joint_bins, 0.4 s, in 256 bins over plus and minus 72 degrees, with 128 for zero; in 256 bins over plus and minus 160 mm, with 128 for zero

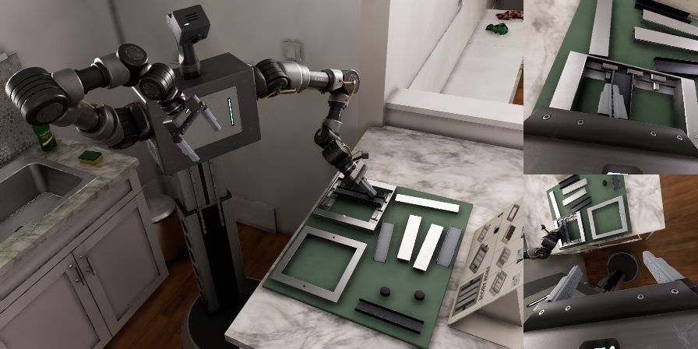R joints 137 32 -76 143 -61 30 13, 311 -83 512, 22 38 -90, 53 -82 -22, 110. L joints -27 70 -43 124 49 -54 -117, 319 518 48, 62 37 -69, 51 -86 0, 1. Torso joints 935. Base. Camera 1365 -428 1184, -73 35 -59, 49 87 -10

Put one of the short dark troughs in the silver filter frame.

128 128 128 128 128 128 128 255 129 125 127 125 127 130 128 0 128 128 128 128
